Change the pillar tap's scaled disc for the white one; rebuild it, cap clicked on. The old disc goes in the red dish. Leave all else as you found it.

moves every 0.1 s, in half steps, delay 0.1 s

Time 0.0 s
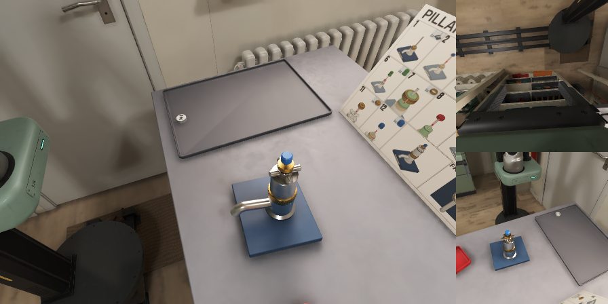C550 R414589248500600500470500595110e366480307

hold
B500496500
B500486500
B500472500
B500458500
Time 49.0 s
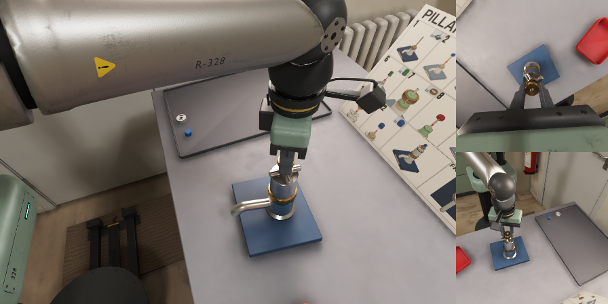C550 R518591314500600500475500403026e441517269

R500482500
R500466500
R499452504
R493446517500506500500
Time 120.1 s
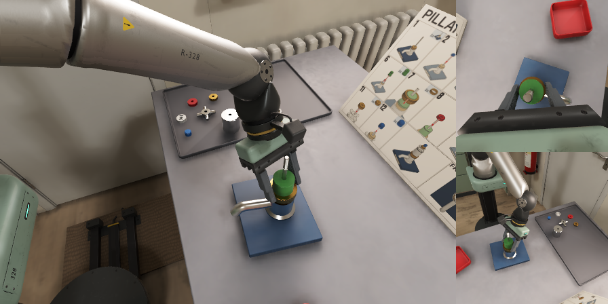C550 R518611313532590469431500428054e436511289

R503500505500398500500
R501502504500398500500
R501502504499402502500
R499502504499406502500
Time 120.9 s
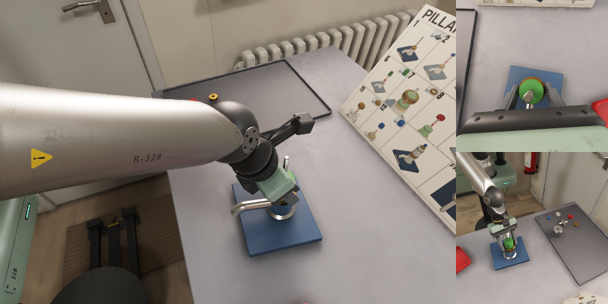C550 R519611315538590522549500413054e434514254

hold
hold
R500500500500500500515
hold
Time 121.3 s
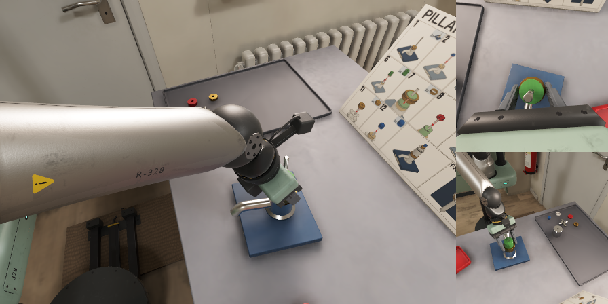C550 R519611315538590522551500414069e434514253

hold
hold
R500502500500504500500
R500502500500522500500e499486525
R500500500499544502500
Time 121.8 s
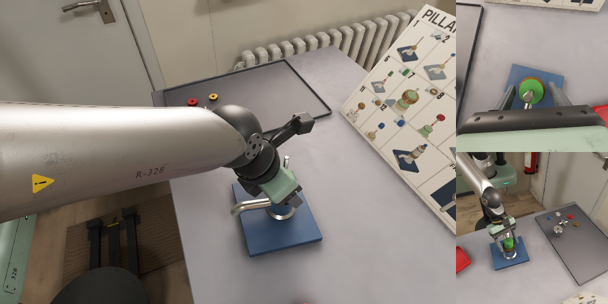C550 R519612314539590521548500412069e434513255

R501500498499570502500
R501500496500590500500
R499498496498598499500
R500498494498602499500
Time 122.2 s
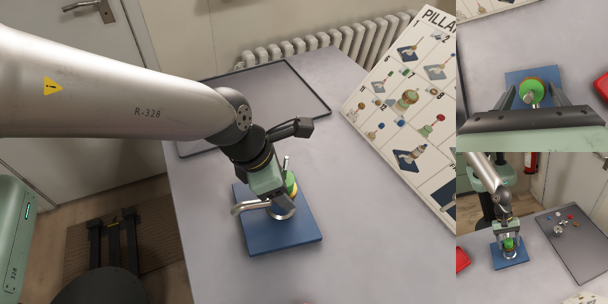C550 R519612314543590498494501400069e433506276

R500498494498604499500
R497500495498604499500
R497500497498604499500
R496502499500604500500e536560548
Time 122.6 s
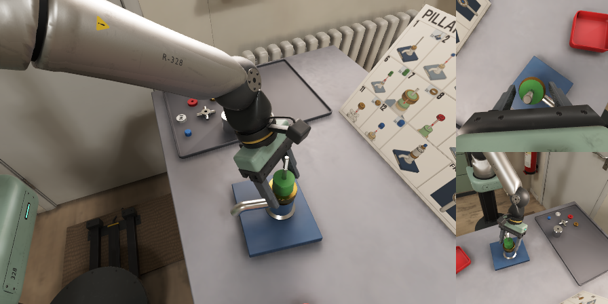C550 R518611313529590468425500434069e437513293

R496502499499604502500
R494500498499602502500
R496500501500602500500
R496502501498602499500
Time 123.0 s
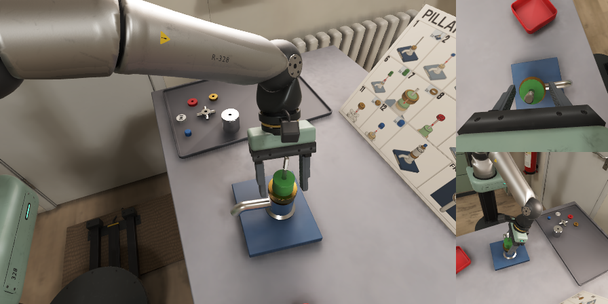C550 R517611313497590457400500507069e445528300

R496502501499600502500
R496502501500600500500
R498500499500582500500
R498502501499560502500
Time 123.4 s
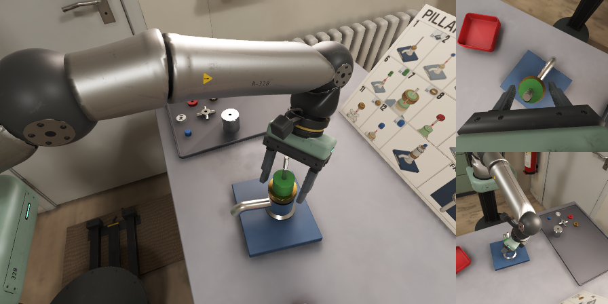C550 R517611313468590470432500574069e452545301

R498500501500534500500
R500500500500510500460
R500500500500500500460
R500502500500500500460
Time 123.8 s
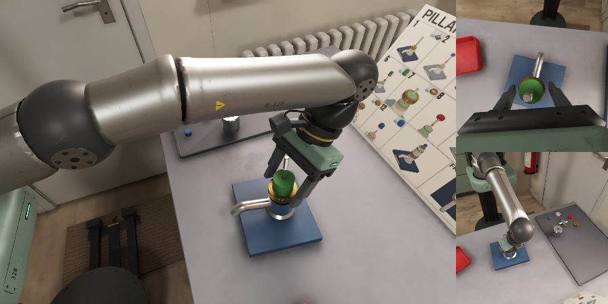C550 R516611313462590478449500586054e453548300

R500502500500500500490
R500502500500496500490
R500502500500480500490
R502502499500458500500
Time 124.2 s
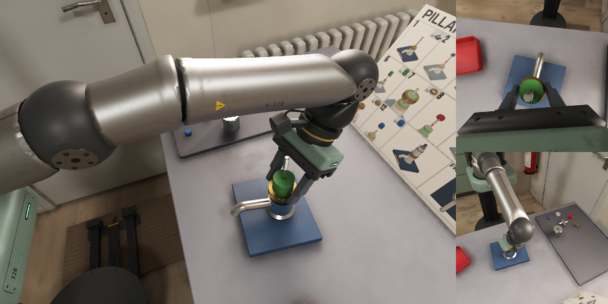C550 R516611313463590477447500585054e452547300

R502502499500430500500
R502502499500408500500e475424501
R504502499500398500500
R504502499500396500500
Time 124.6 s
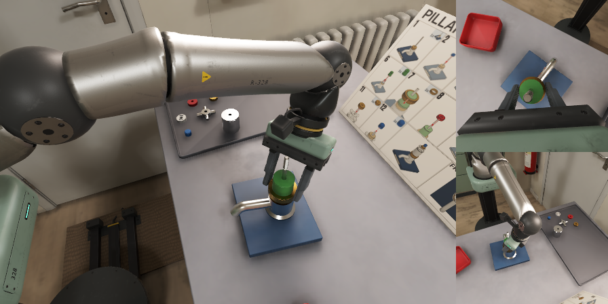C550 R517611313481590460410500543054e447533301

R504502499500396500500
R506502502500398500500
R506502502500398500500
R506502502501398502500
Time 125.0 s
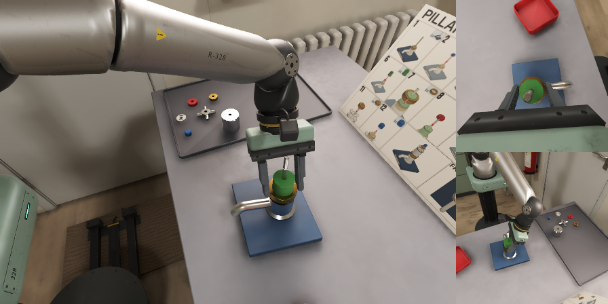C550 R518611313515590458406500466054e438516295

R503502503501398502500
R503502503500398500500e476460433
R503502505500398500500
R501502504499398502500
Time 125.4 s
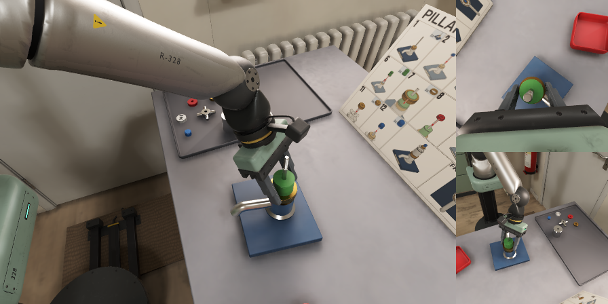C550 R519611313540590482458500409054e433506281

R501504504499402502500
R499504504499406502500
R499504504499420502500
R499504502500438500500
